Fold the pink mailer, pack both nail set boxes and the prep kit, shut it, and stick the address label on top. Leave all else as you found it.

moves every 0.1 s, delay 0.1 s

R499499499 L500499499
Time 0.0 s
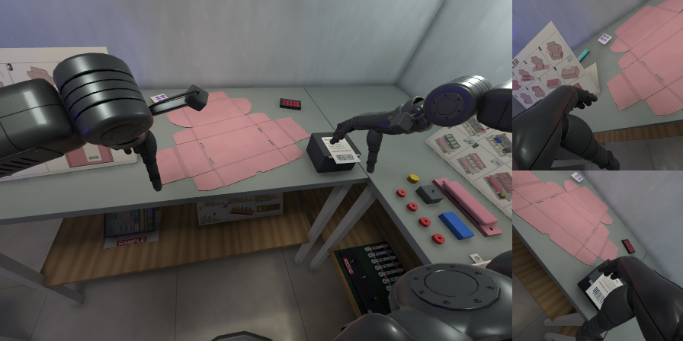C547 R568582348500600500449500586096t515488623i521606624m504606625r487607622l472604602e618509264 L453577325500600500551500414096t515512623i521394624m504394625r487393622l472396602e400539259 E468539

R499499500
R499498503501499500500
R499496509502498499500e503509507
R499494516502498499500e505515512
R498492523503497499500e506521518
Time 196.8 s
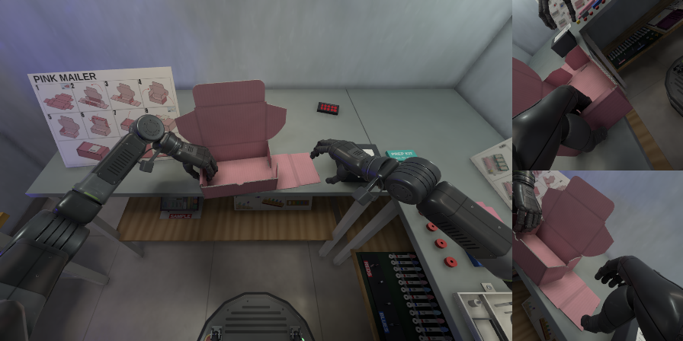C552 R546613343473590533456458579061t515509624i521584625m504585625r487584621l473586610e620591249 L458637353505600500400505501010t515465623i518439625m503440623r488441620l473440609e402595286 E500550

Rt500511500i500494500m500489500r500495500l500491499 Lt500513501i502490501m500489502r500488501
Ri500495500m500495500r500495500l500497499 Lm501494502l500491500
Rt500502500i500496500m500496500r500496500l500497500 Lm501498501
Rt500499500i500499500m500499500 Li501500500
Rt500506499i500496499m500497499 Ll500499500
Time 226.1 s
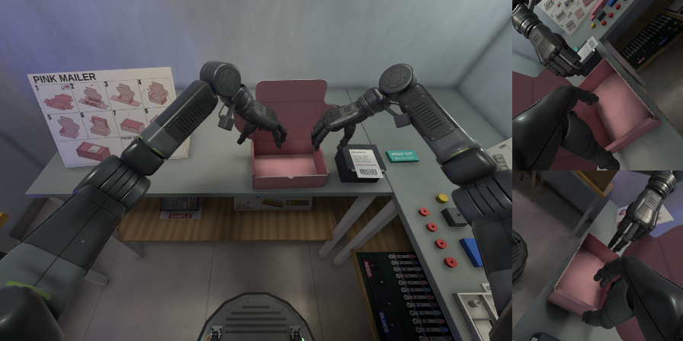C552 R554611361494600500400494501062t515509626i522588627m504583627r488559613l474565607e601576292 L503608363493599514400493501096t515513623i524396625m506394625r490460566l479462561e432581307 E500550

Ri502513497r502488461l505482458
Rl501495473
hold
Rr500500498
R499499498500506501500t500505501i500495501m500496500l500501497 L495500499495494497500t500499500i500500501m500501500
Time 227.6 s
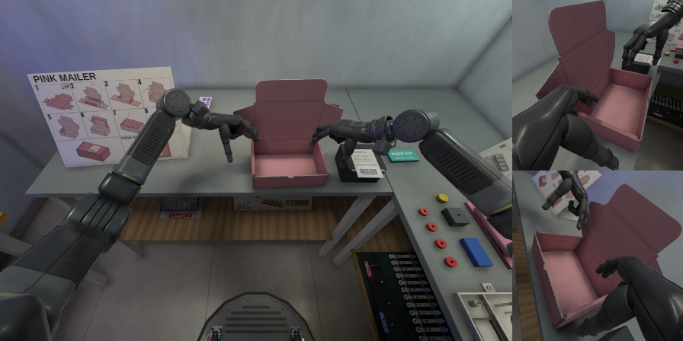C552 R554613357477597508436479574091t515494625i524601625m506600625r490540566l478539560e617582270 L490613363546581465434505425096t515509624i524398625m506397625r490460566l478461559e421595296 E500550

R498502493499525507500 L482508498480475486500
R498502494499525507500 L482508498480475486500
R498502494498525507500 L483509498480475486500
R498502493498525506500 L485510502481476487500
R498503493498526506500 L488513508483478488500
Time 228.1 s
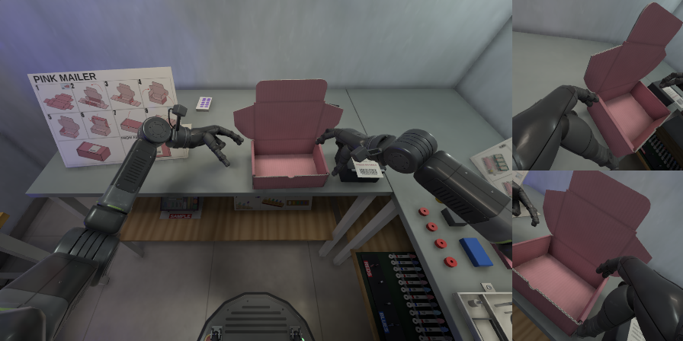C552 R553615354471594517479476595092t515494624i524601625m506600625r490540566l478539560e620585261 L482617364580552470474484405096t515509624i524398625m506397625r490460566l478461559e414606283 E500550

R499506495499524506500 L499517519487484491500
R499511496499519505500 L514519533494493496500
R500517497499513503500 L530516534
R500522498499507501500 L542509523
R500522499500503500500 L538507510
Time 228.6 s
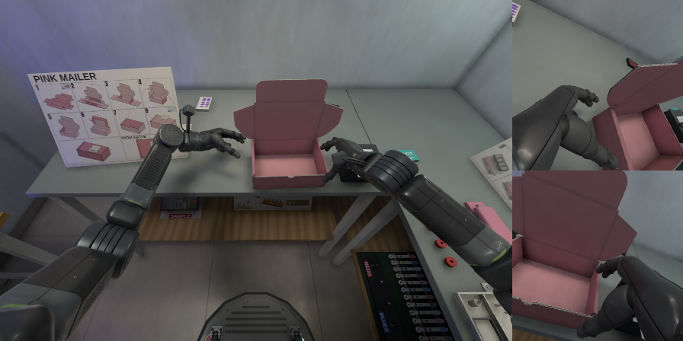C552 R553621352470592526515478596092t515494624i524601625m506600625r490540566l478539560e614596257 L489626377590539478489471405096t515509624i524398625m506397625r490460566l478461559e423606286 E500550

R499517498 L521509502
R499510498 L505509499
L500506498
Rm499497501 Lt497498500
Lt495498500
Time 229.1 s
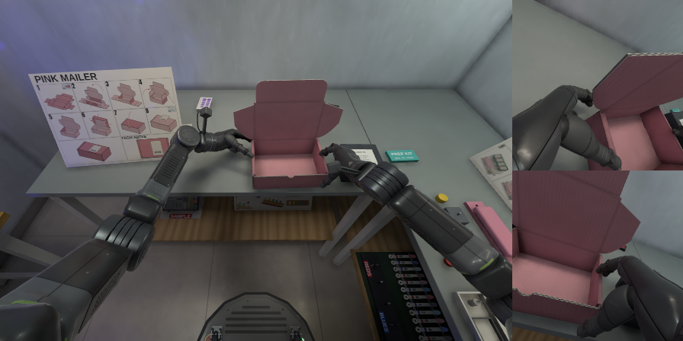C552 R553626353471591528516476596093t515494624i524601625m507603624r490540566l478539560e613599255 L497629379589539478490471405096t519511624i524398625m506397625r490460566l478461559e431605290 E500550

Rm499496502 L502502499t494497501
Rm499495502 Lt494496501
Lt493495501
Rm498495502 Lt493495501
R499505500t500505500i500494500m499492501 L502502498500500501500t496494501i500506500m500506500
R499506502498501500500t500511500i500489500m499488500 L502503497499500501500t497489501i500512500m500511500
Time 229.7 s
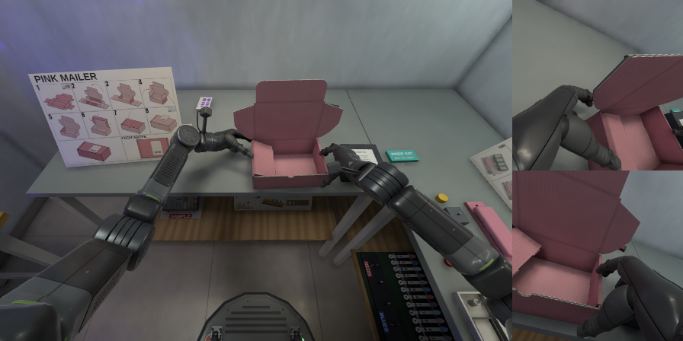C552 R553626353471591529516475595093t515494625i524601625m507602625r490540566l478539560e612599254 L497629379589539478490471405096t518511624i524398625m506397625r490460566l478461559e431605290 E500550

R499506503499501500500t500511500i500489500m499488500 L501503496t497488501i500512500m500512500
R499506502t500509500i500496500m499487501 L501502496499501500500t497485501i500504500m500505500
R499507501499501500500t500504500i500496500m499487501e499500502 L502503496499501500500i500503500m500505500
R499507501i500499500m499496501e499501502 L502503497499500500500t497492501i500502500m500502500r501500499
R499508501498501501500t500506500i500496500m499494501r500500498l501500498 L502504498499500501500t497487502i500506500m500505500r500500497l501500498
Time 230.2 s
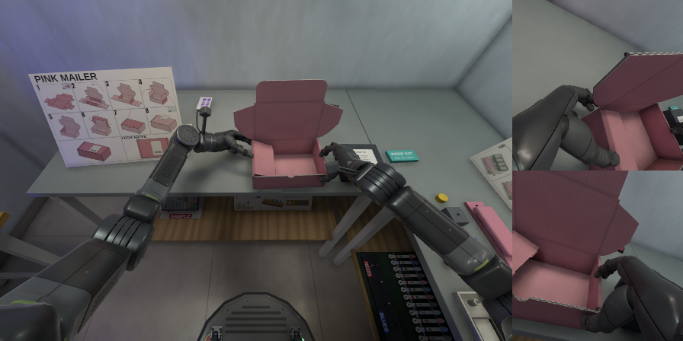C552 R553626354472590532518472594072t515506625i523589626m507597624r490540566l478539560e612600255 L497629378589538476488467406081t518505624i524410626m506409625r490460566l478461559e431605290 E500550

R499508502498501501500t500512500i500495500m499492501r500500497 L502504498499500501500t497481501i500508500m500507499r500500497
Rt501514500i500494500m499491501l501500497 Lr500500497l501499497
Rt501515499i500494500m499490501r500500497 Lt497481501i499506500m500508499r500500497
Ri500495500m499488501r500500497l500500498 Lt497482501i499506500m500508500l501500498
Rt502513498i500496499m499486500l500500498 Lt498482501r500500497l500500498
